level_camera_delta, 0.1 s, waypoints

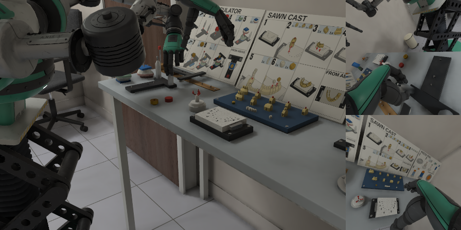R 79 188 920, 0 100 0, 100 0 8, 96, tips 15 -12 123, 21 106 124, 4 106 125, -13 107 122, -28 104 102. L -27 361 1270, -1 100 -1, 9 1 100, 18, tips 15 -30 124, 23 -62 125, 7 -63 125, -10 -40 66, -21 -39 60. Base. Camera 428, -2 39 92, 100 5 0

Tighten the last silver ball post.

R500500500t500500500 L501500500500504500499t500502500i500502500m499499500r500500500l500500500 B500500500
